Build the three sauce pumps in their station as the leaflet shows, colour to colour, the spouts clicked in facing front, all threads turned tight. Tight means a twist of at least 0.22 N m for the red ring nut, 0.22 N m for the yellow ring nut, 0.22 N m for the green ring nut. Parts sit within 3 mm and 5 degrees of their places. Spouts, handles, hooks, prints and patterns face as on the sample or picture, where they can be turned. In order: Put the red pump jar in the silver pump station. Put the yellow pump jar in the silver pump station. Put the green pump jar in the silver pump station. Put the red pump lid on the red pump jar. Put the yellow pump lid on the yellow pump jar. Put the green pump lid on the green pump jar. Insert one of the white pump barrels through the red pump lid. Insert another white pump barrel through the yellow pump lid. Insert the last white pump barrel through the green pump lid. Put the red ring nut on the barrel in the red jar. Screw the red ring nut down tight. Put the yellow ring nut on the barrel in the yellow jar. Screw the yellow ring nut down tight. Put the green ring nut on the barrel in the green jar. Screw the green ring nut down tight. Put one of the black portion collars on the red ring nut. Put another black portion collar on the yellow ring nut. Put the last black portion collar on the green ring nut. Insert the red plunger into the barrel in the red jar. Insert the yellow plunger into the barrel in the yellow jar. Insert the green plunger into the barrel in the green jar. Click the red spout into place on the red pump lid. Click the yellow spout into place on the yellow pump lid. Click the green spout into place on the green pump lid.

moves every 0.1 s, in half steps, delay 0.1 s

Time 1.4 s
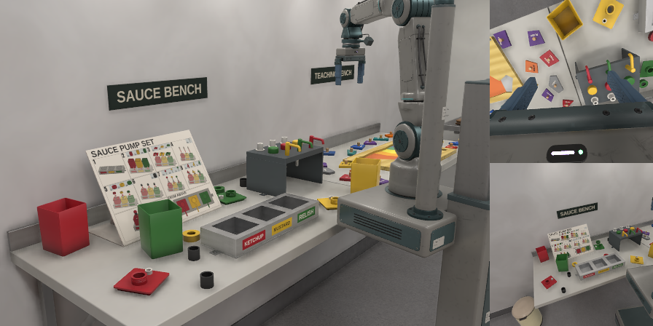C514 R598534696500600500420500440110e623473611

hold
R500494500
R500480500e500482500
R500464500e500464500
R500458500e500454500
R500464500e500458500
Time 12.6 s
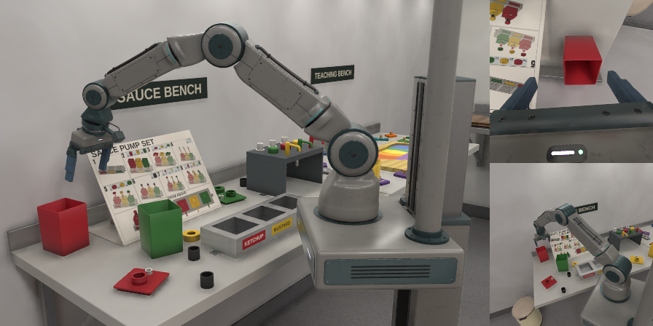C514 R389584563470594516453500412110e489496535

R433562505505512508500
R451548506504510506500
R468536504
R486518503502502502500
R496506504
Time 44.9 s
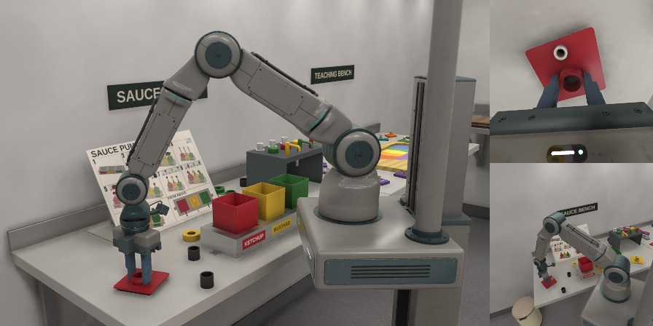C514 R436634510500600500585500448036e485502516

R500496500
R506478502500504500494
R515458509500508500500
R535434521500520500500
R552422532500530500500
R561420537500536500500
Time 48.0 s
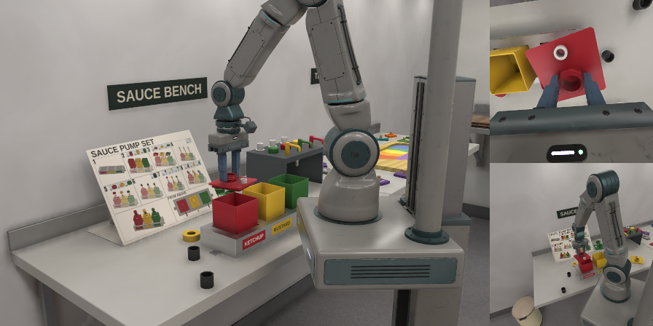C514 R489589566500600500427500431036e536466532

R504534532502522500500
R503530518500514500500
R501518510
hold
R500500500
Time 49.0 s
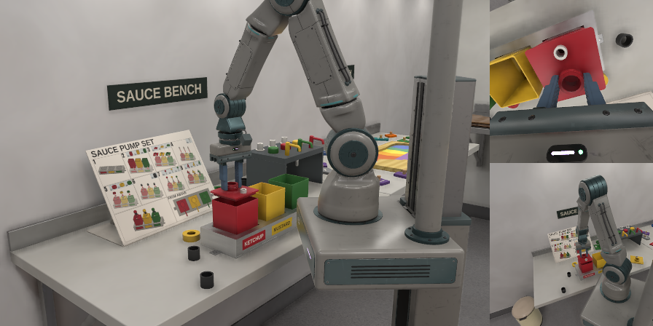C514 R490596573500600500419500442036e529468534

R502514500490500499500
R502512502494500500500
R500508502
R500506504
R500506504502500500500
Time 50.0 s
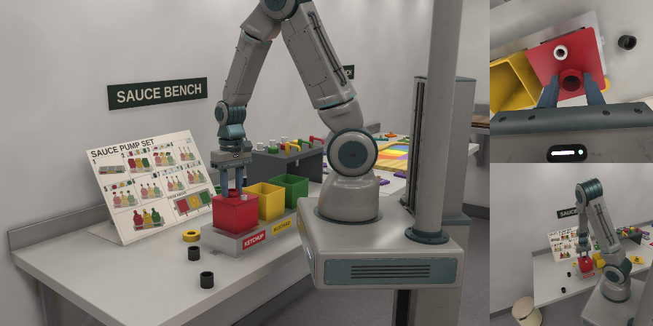C514 R490601573500600499418499442036e524470535

hold
hold
R500500500500500500526
hold
hold
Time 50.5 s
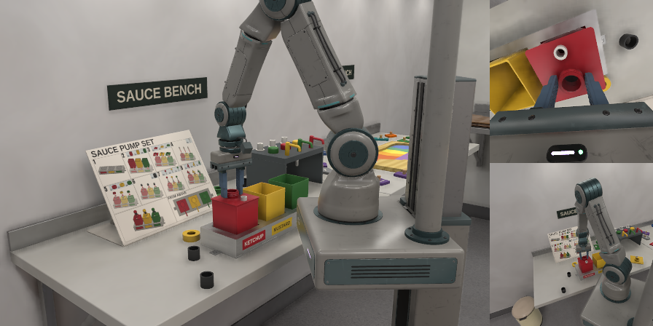C514 R490601573500600500418500442062e524470535

hold
R500490500
R500474500
R516456503500498500500
R541444511498496500500
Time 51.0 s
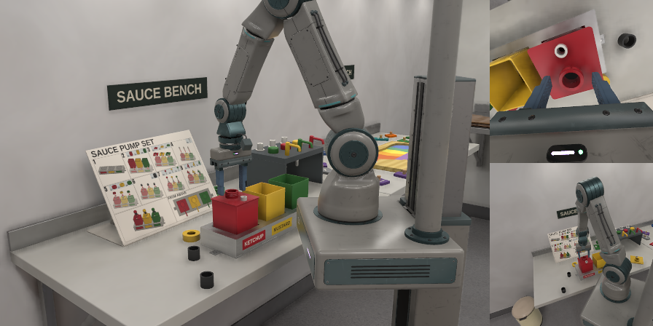C514 R491596573500600500419500442062e529468533

R571456521498494498500
R594484529498492498500
R606510532498490498500
R608522534496490498500
R606526536496490498500
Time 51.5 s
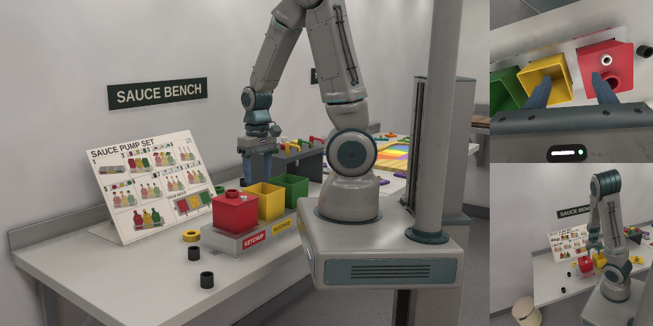C514 R511592579501600498422500437062e542465535

R603528540498490496500
R603530544498490496500
R601530550498488496500
R596530555498488496500
R592530561498488496500
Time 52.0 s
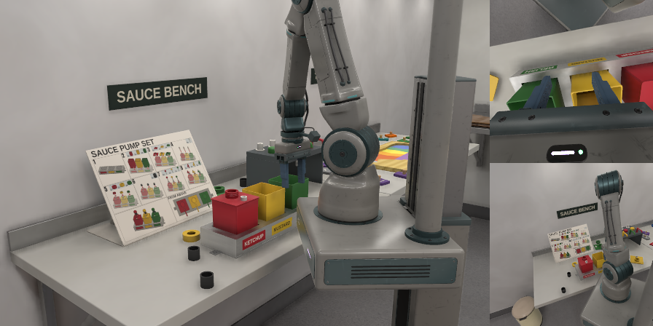C514 R538600591504600496429500430062e541466545

R589530567498490498500
R585530575498488498500
R576530580498488496500
R568532585498488496500
R559530593498488496500
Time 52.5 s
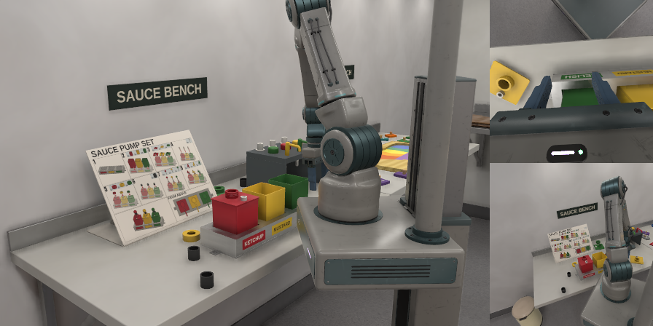C514 R560608609507600494436499423062e540474566

R553530600500490496500
R547530602500490496500
R545530602498490496500
R541530595498490498500
R538532585500490498500
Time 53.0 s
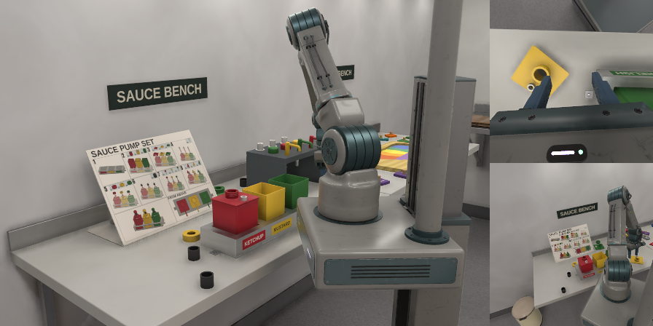C514 R573616635510599492444499417062e543487587

R531532567500492498500
R521530544e503542536
R512522523
R503510508
R502502502
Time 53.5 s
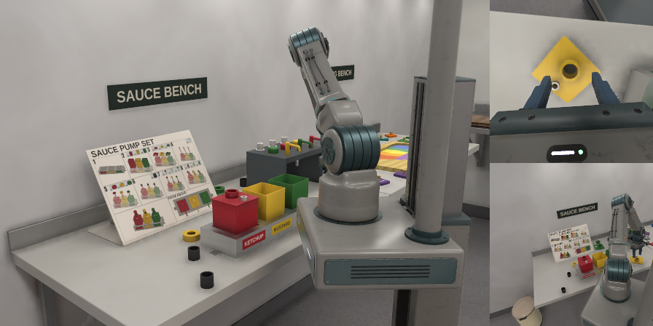C514 R579623648511599492448499415062e546499599

hold
hold
R502520498
R504540496500498498500
R506550496
R504542498
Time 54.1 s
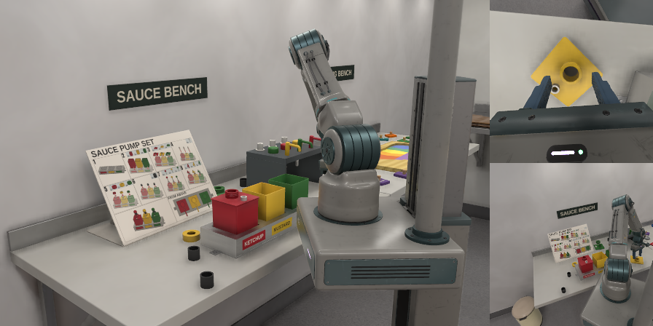C514 R579629648512599493448500414062e546503602

R504524498
R502508498
hold
R500500500500500500470
hold
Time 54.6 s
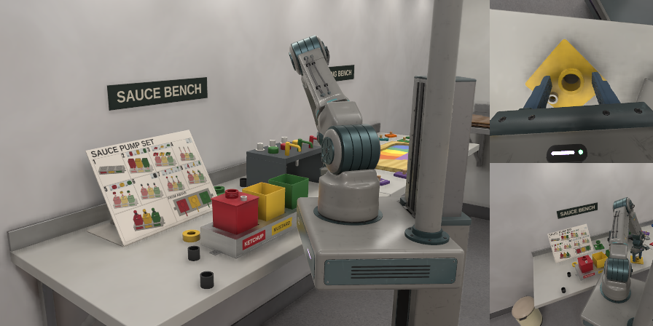C514 R580633647512599493448500414062e547505604

hold
hold
R500496498
R499478492500504500494
R497456482500510500500
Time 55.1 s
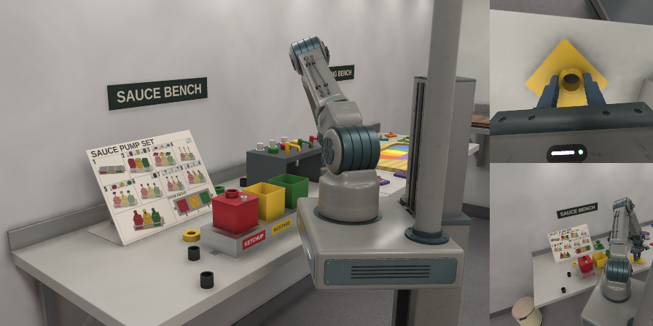C514 R580633647512599493448500414037e547505604

R495436458500522500500
R493426437500532500500
R490426425500538500500
R488432421498540500500
R490440421498540500500
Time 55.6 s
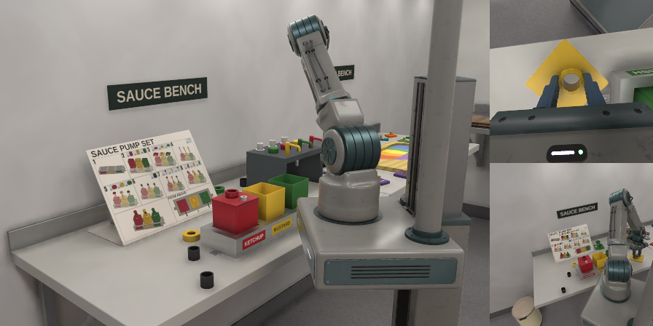C514 R578614631510599490426500432037e543488589

R490444423498540500500
R488446423498540500500
R486448425498540500500e487456431
R483450429500540500500
R483452431500540500500
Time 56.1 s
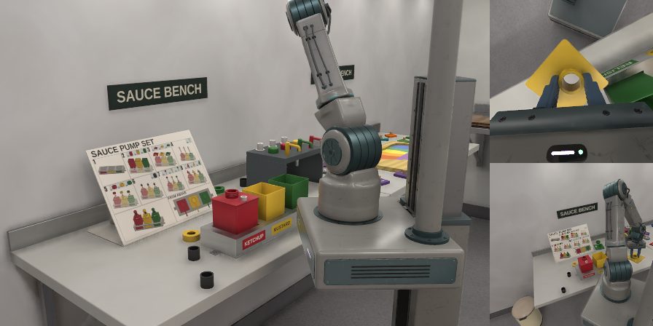C514 R575600612506599487407500463037e541476570

R483454435498538500500
R481454436498538500500
R476456440498540500500
R474458442500540500500
R474462448500540500500
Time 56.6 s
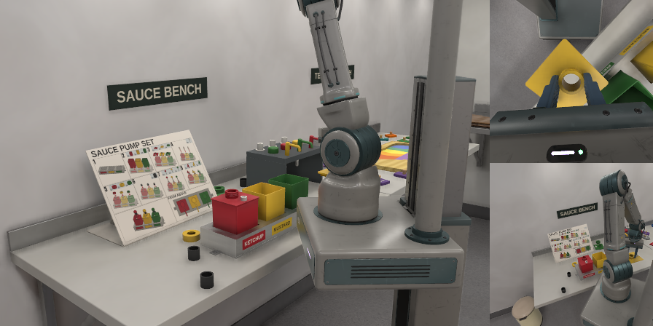C514 R569589596501599486400501497037e547466548

R471466454500540500500
R469472462498540500500
R466476467498540500500
R462478475500540500500
R459482481500540500500
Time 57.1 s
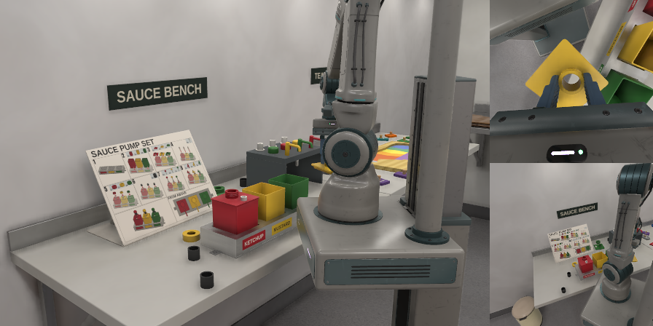C514 R562582587497599486404501529037e567462533

R457486489500540500500
R454490497500540500500
R450496500500542500500
R448500502500542502500
R443506508500540502500
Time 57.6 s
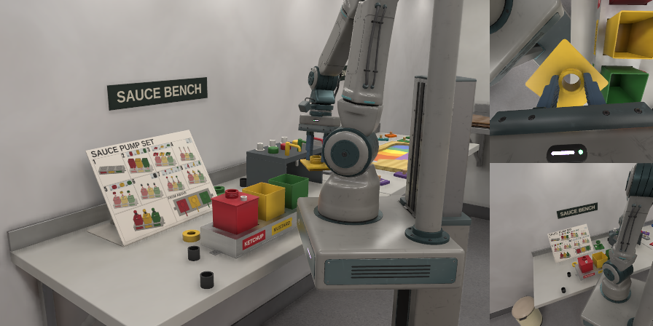C514 R550580584492599488421501561037e575463528

R441508514500538500500
R439514517500540500500
R434516519500540500500
R432520521502540500500
R430524525502540500500
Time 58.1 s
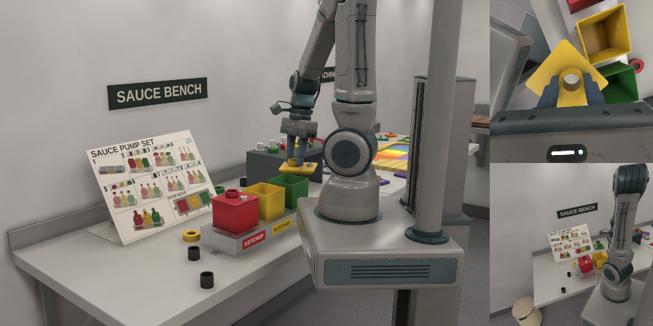C514 R534583588488599492447501585037e563462533

R428528527500540500500
R428530529500538502500
R434532527502536502500
R444532522502532500500
R459530517500522500500
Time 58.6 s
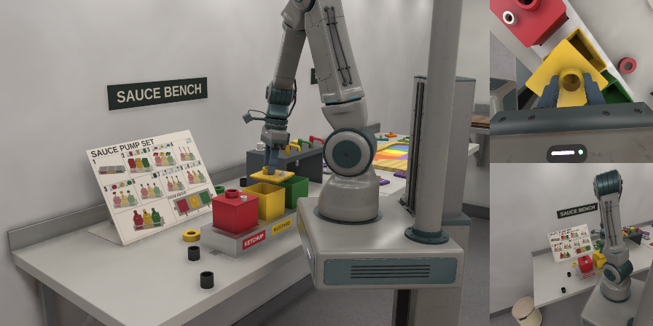C514 R515592595486599498482500598037e538466542

R471528510500514500500
R488516505
hold
hold
hold
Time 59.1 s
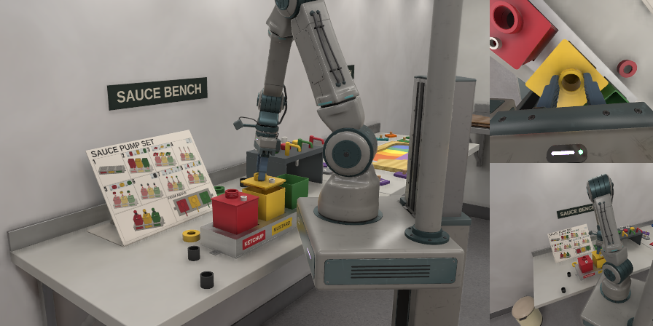C514 R511595597486599498488500599037e532469544

hold
R500506500494500500500
R502512500490500501500
R500514502490500499500
R500512502492500499500
R500508502
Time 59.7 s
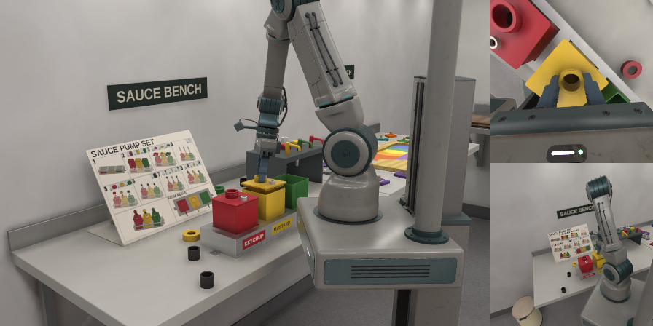C514 R511598597486599493488505599037e530470547

R502506504
R502506502504500500500
R500508500508500501500
R500510498510500501500
R502510498510498501500
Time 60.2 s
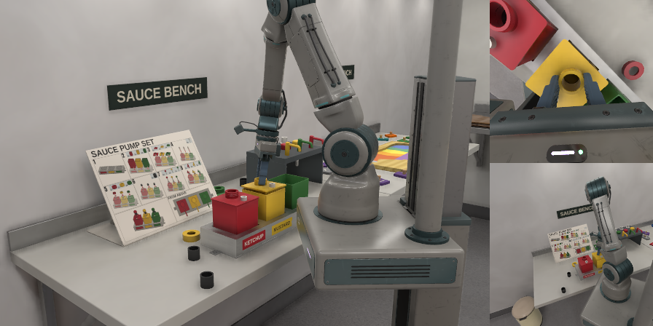C514 R511600597486599495488503599037e528471548

hold
hold
hold
R500502500500500500525
R500502500
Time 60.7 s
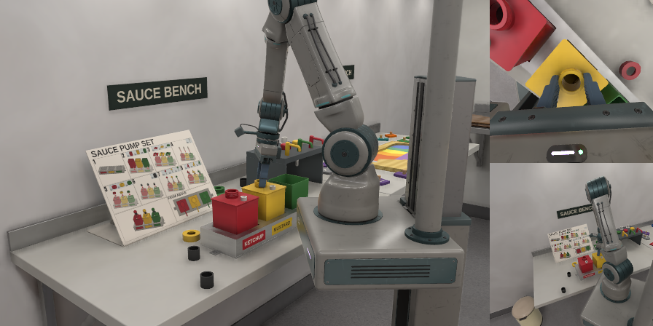C514 R511601597486599498487500599037e529471548

hold
hold
R500496500
R500482500
R498466504
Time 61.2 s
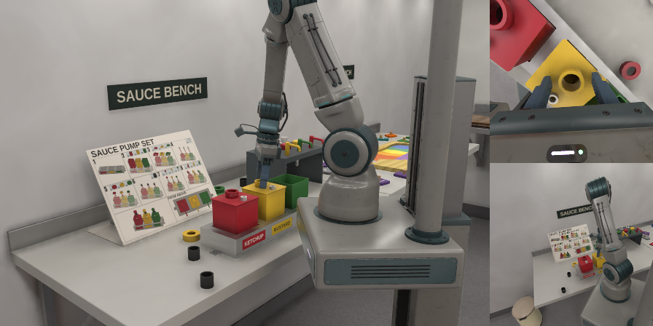C514 R511601597486599498487500599062e529471548

R490454525500494498500
R482454553500488496500
R474482578500484496500
R469512590502482496500
R469534594502480494500
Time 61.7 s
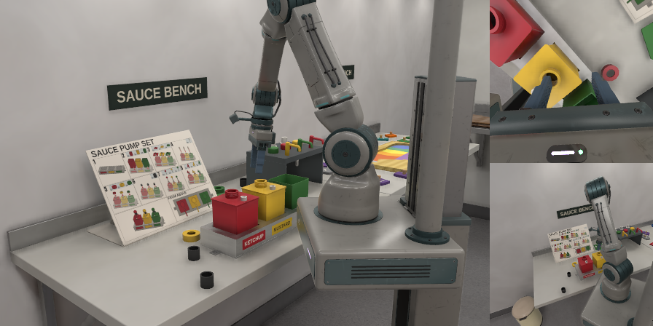C514 R506594612489599498477500597062e524473551

R467540594502480494500
R469542594502480496500
R469542594502480496500
R469542594502480496500
R467542594502480496500
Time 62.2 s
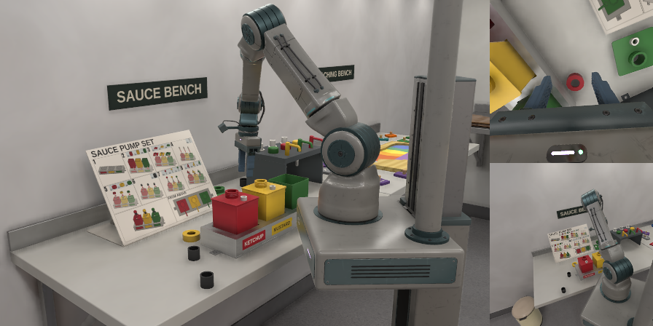C514 R499603633494600497461500592062e513486566

R467540594504480496500
R469540594504480496500
R469542594504482496500
R471544592504482496500
R472542582504482498500
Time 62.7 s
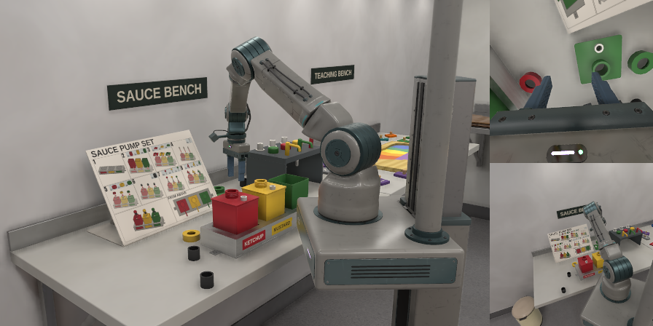C514 R491614658498600498446500584062e506506583

R477540566502486498500
R484534547502490498500
R490530529
R495516514502498500500
hold
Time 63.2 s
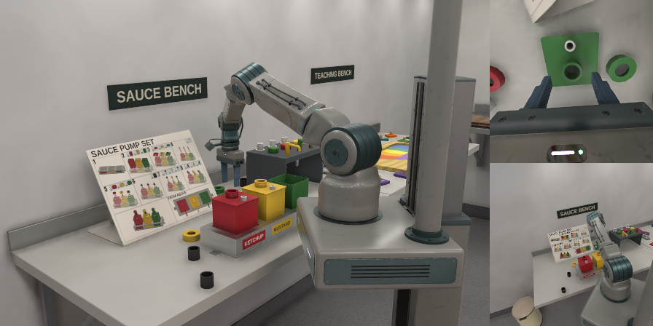C514 R486624671500600499438501578062e505524595

hold
hold
R500520500
R500542498
R502550498
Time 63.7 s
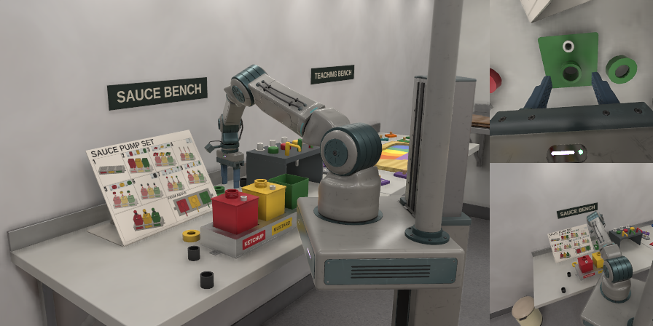C514 R486626671500600500438500578062e505526595

R500540500
R502524500
hold
R500500500
R500498500502500500471
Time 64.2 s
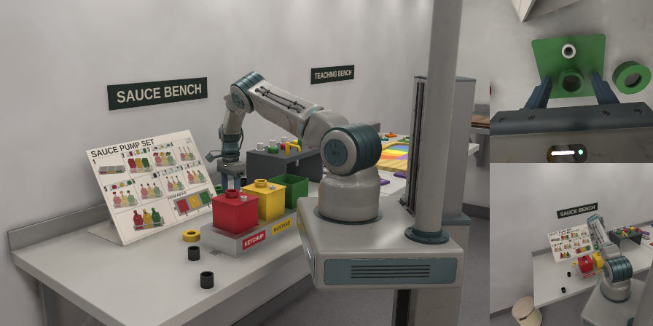C514 R486634671500600500438500578062e505531597

hold
hold
R500500500
R500496500
R500478498500498500493
R504452496500496500500
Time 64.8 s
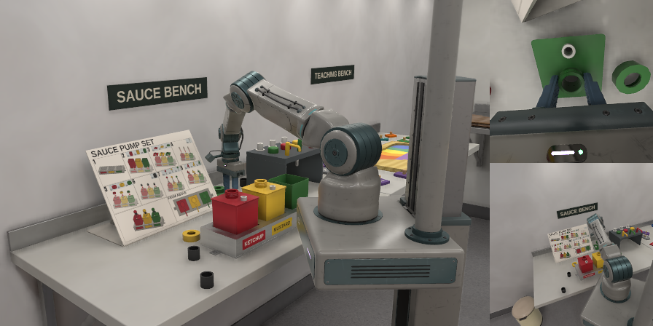C514 R486633671500600500438500578037e504530597

R513426489500486500504
R524412480500476500500
R530418472498468500500
R536434469498464498500
R537448467498462498500
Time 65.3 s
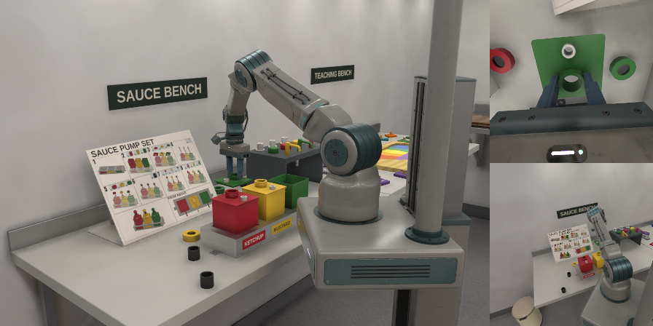C514 R491615666500600500424500565037e508515591

R537454465500462500500
R537458463500462500500
R537462463500462500500e524448470
R537464463500462500500
R537464461500462500500
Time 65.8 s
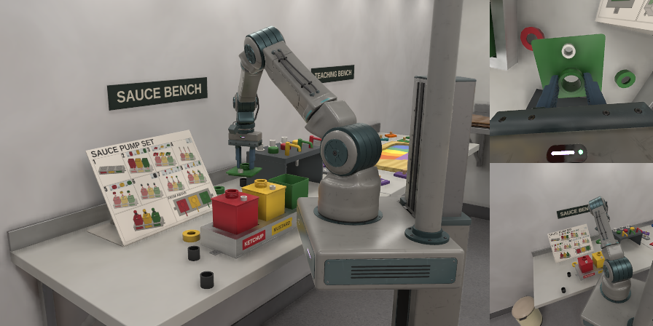C514 R502603656500600501405499532037e516497583

R537464461498460498500
R535468459498460498500
R533470458500462500500
R535470459500462500500
R537470459500462500500
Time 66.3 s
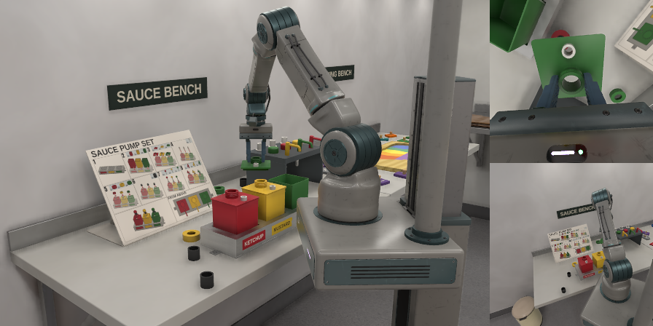C514 R510595647500600501400500501037e523487576

R535472459498462500500
R537474459498462500500
R537478459500462500500
R533484460500462500500
R533488460500462500500
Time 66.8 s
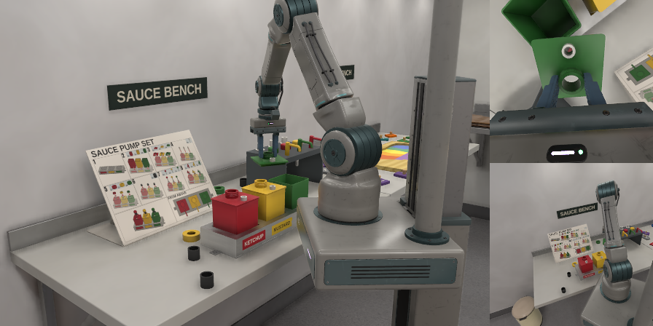C514 R520589636499600501406500467037e533477568

R533492462500462498500
R531498464500462498500
R531504464498462500500
R529510466498462500500
R526518470500464500500
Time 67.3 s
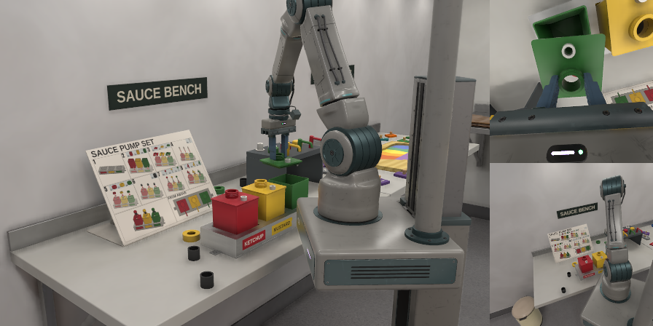C514 R528588627500600500423500436037e541472562

R522526474500470500500
R515532481500480500500
R509534491500488500500
R504522496
hold
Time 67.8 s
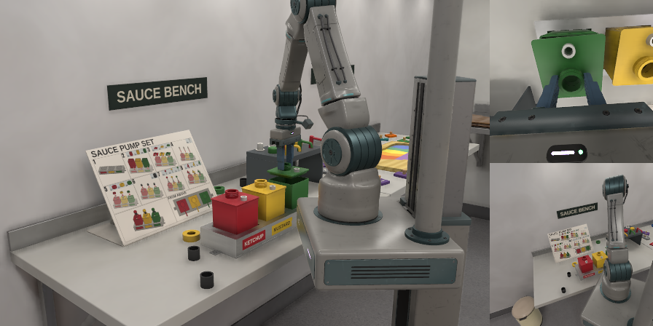C514 R532596622500600500437500422037e543472562

hold
R500504498494500498500
R498512496488498497500
R498514498488498499500
R500512500492500499500
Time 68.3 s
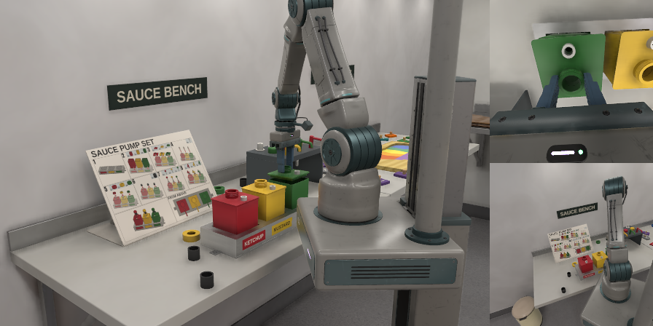C514 R532598621501600495438497422037e542473565

R502508502
R500506506500500500500
R500508504504500500500
R500510500506500500500
R502512496508504501500
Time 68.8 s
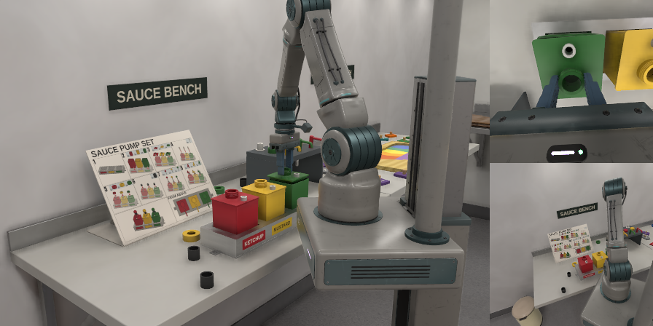C514 R532599622501600495438497422037e541474568

R504516494508508503500
hold
R504512496500504500500
hold
hold
R502498498
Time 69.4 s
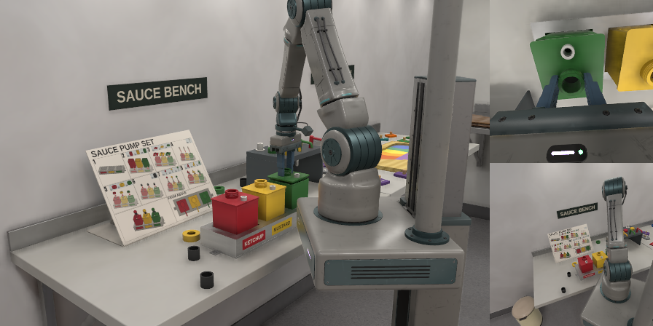C514 R532600622500600500435500424037e542474566

R502488498
R500476500
R500474498
R500482500
hold
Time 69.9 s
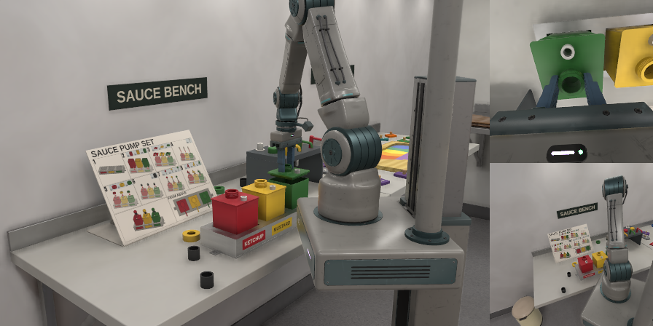C514 R533596622500600500435500424037e543472563

hold
hold
R500508498494502500500
R502516498490502499500
R502518500490502499500
R500514500494500500500
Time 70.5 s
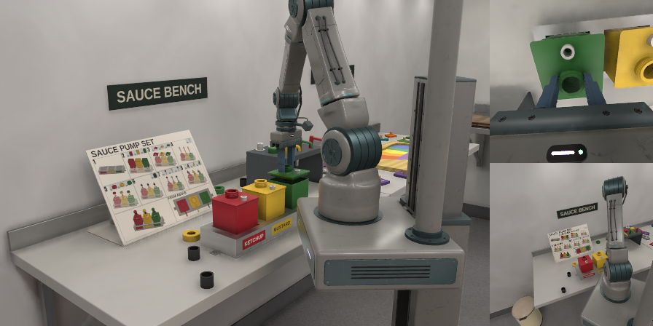C514 R533598622501600495434497425037e542474566

R498510502496500500500
R500506504
R500506504504500500500
R500508500508500501500
R500508496510502501500
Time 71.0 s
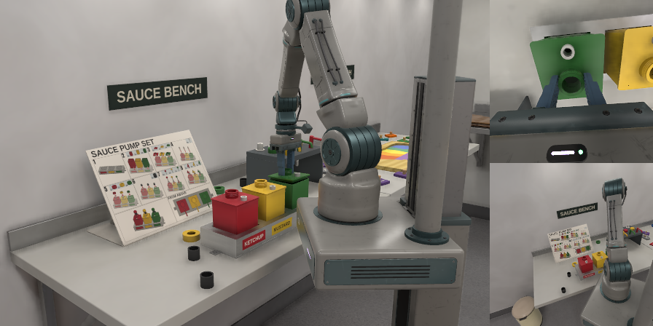C514 R533601622501600495434496425037e541475568

R500510496510502501500
R500506498506502500500
hold
hold
R500500500500500500525
